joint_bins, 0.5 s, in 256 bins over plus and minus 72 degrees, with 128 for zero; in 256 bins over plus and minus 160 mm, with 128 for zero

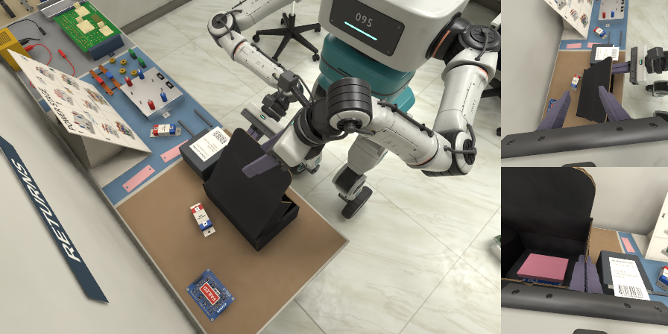R joints 69 25 -92 113 8 -90 92, 569 -62 107, 87 -3 -49, -3 -100 1, 2. L joints 85 22 -44 73 80 -99 -32, 597 78 313, 26 -47 -84, -96 -25 -15, 65. Torso joints 381. Base. Camera 835 330 888, -32 -38 -87, -72 69 -4

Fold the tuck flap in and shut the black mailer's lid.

128 128 128 128 128 128 128 0 125 116 120 119 126 128 103 130 128 128 128 128
